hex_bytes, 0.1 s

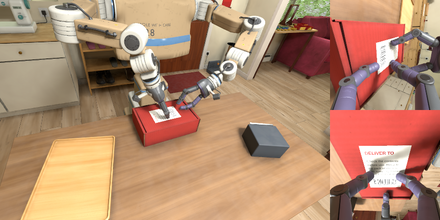R 38 440 525, 36 92 13, -36 1 93, 40, tips 0 -28 146, 0 28 146. L 107 426 558, -77 54 -34, -50 -84 -22, 20, tips 0 19 146, 0 -18 146. Base. Camera 1353, 6 64 77, 100 -9 0

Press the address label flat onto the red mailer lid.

7C37FE80A800800800A448008008008008008008007D27428008008006EF8008008008007C47F5800800800
